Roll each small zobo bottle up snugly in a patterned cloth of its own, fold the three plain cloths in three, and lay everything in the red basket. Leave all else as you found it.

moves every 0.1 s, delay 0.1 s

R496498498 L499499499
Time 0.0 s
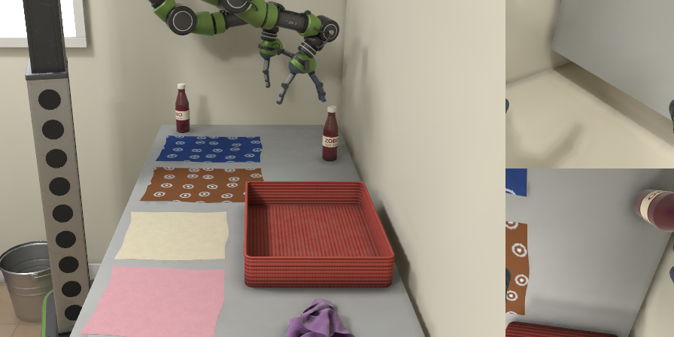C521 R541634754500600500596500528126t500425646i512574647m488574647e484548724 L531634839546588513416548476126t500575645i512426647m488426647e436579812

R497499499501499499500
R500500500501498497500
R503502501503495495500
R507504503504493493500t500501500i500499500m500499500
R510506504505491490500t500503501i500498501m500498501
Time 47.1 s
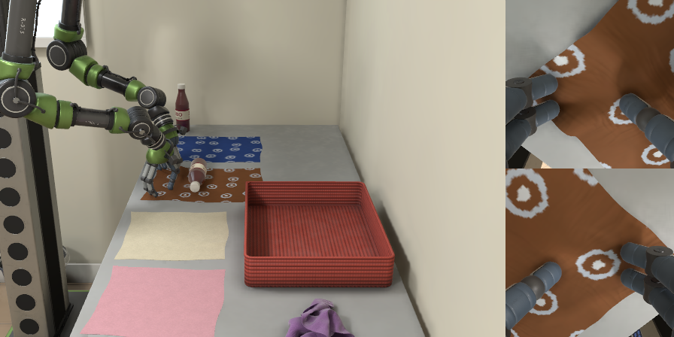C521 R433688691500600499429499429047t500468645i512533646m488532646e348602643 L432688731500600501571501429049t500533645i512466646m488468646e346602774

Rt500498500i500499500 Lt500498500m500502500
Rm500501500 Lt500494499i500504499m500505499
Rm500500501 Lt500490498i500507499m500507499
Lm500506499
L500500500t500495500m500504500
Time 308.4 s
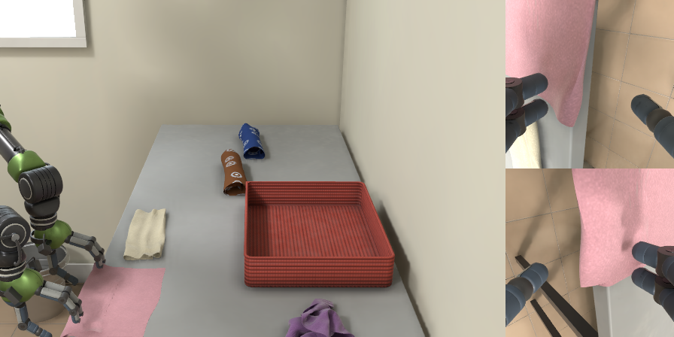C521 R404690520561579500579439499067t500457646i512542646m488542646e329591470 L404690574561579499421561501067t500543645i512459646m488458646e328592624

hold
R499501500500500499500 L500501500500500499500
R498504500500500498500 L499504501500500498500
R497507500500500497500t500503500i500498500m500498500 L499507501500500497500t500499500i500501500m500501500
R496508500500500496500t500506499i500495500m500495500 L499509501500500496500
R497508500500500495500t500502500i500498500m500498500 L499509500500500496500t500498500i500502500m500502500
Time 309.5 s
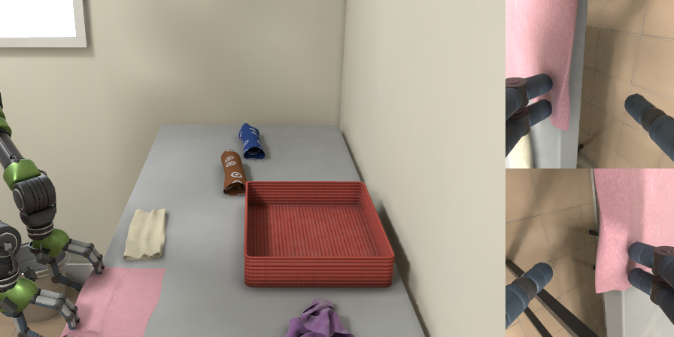C521 R403695520568573500573432499060t500461645i512538646m488538646e331591468 L404695574568573499427568501055t500536645i512463646m488463646e330592625

R503502500500500496500t500501500i500499500m500499500 L502503501500500496500t500500501
R503500500500500497500t500510498i500492499m500492499 L502501500500500497500t500495500i500504500m500504500
R502500500500500497500t500502500i500497500m500497500 L502500500500500497500t500498500i500503500m500503500
R503499500500500497500t500500501i500499500m500499500 L502500500500500497500i500505500m500505500
R503499500500500497500t500506500i500494500m500494500 L501499500t500497500i500505500
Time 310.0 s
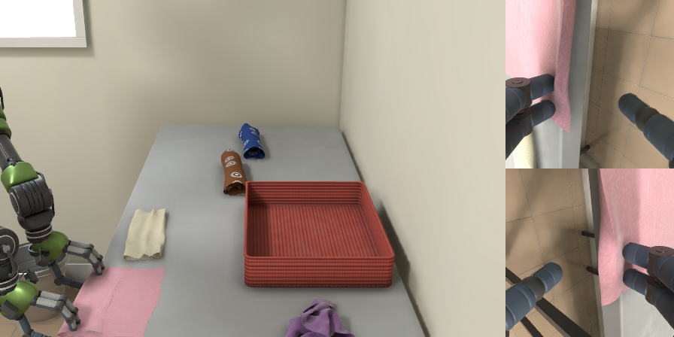C521 R404695520572569500569428499048t500469644i512534646m488534646e332591468 L405695574572569499431572501050t500532645i512466647m488465646e331592626

R503498500500500497500t500502501i500497501m500497501 L501499501500500498500i500505500m500505500
R502498500t500505500i500495500m500496500 L500498501500500498500t500495500i500505500
R501498500i500495500m500495500 L500498501t500497500i500505500m500505500
R501497500500500499500t500504500i500495500m500495500 L500498500t500495500i500505500
Ri500495500m500495500 L501497500i500505500m500504500
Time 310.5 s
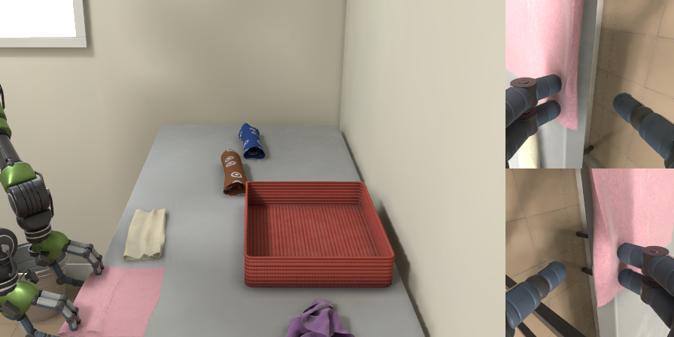C521 R405694520574567500567426499041t500472645i512530647m488530646e332591467 L405694574574567499433574501041t500528645i512470647m488469646e331592627

R501497500t500505500i500495500m500495500 Lt500495500i500505500m500505500
R501497500i500495500m500495500 L501497500i500505500
R501497500t500505500i500494500m500495500 L501497500t500495500i500505500m500504500
R501497500i500494500m500495500 L501497500i500506500m500505500
R502497500t500504500i500494500m500495500 L502496500t500495500i500506500m500510500
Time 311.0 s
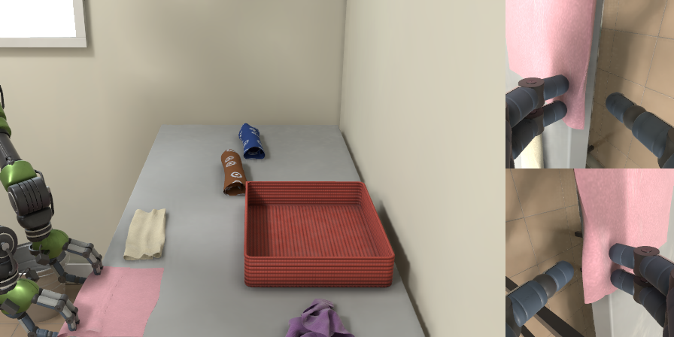C521 R405693520575567500567425499029t500478645i512524647m488524647e332591467 L405693574574567499433574501030t500522645i512475647m488474646e331591627

R502496500t500503500i500494500m500495500 L502496500i500506500m500504500
R502496500t500504500i500494499m500495500 L502496500t500495500i500506499m500505500
R502496500t500504500i500494499m500495500 L502496500t500497500i500506500m500505500
R502496500t500504500i500494499m500495500 L503496500t500495500i500506500m500505500
R503495500t500504500i500495500m500495500 L503495499i500505500m500505500
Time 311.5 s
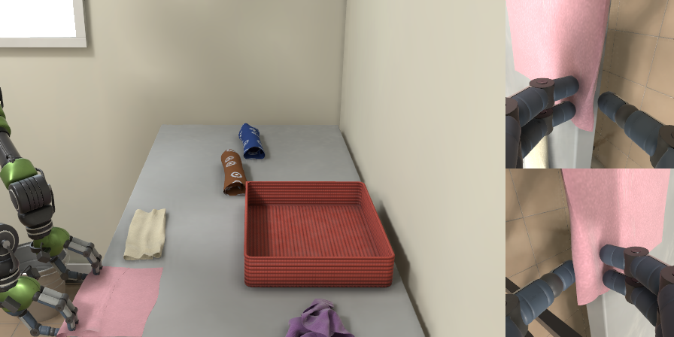C521 R406692520574567500567426499016t500484645i512516647m488517647e331591467 L406692574574567499433574501016t500515645i512483647m488482647e330591627

R503495500t500505500i500496500m500495500 L503495499t500495500i500506500m500505500
R503495500i500496500m500495500 L502495500t500495500i500506500m500505500
R502495500t500505500i500495500m500495500 L502496500t500495500i500506500m500505500
Rt500505500i500495500m500494500 L501497500t500495500i500506500m500506500
Rt500505500i500495500m500494500 L501497500t500495500i500506500m500506500
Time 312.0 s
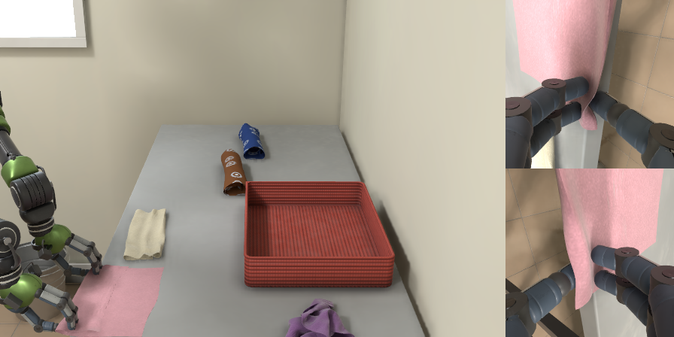C521 R407690520574567500567426499001t500491645i512509647m488510647e330591467 L407690574574567499433574501001t500508646i512491647m488489647e329591627

R500498500t500505500i500495500m500494500 Lt500494499i500507499m500506499
Rt500506499i500494499m500493499 Lt500493499i500508499m500507499
Rt500502499i500493499m500492499 Lt500498499i500504498m500507499
Rt500508497i500493497m500493497 Lm500507499
Rt500519490i500485492m500485492 Lt500491496i500509496m500506497
Rt500529483i500478488m500478487 Lt500489495i500510496m500506496
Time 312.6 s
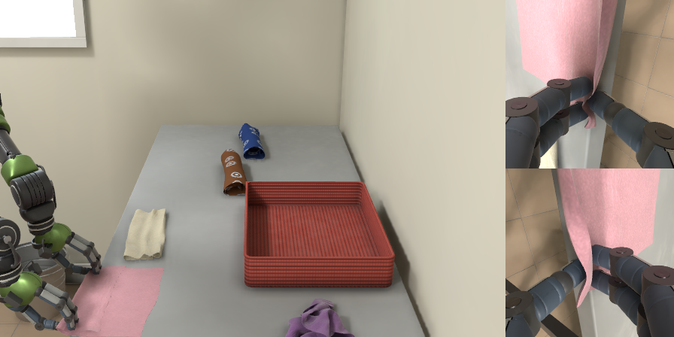C521 R407689520575567500567425499000t500491647i512507648m488506648e330591467 L407689574574567499433574501000t500508647i512493648m488494648e329591627

Rt500532480i500475486m500475486 Lt500488495m500507496
L499500500m500507497
Rt500530481 Li500511496m500508497
Lt500488495
Lt500488494i500512495m500509496
